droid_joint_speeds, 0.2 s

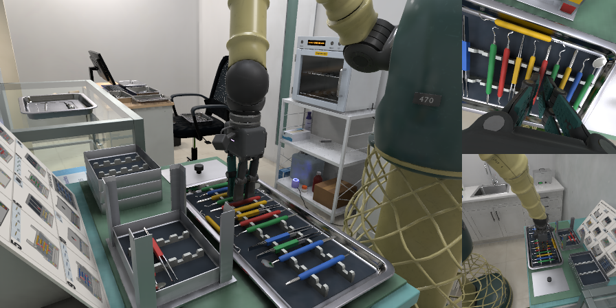R joints 137 17 15 119 -52 -29 59, 657 -202 60, 1 0 -100, -21 -98 0, 11. Torso joints 660. Camera 1110 223 375, -66 -67 -35, -72 69 3

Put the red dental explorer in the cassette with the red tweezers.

[-0.08, -0.06, -0.03, -0.02, -0.02, 0.09, 0.03, 0.90, 0.000]
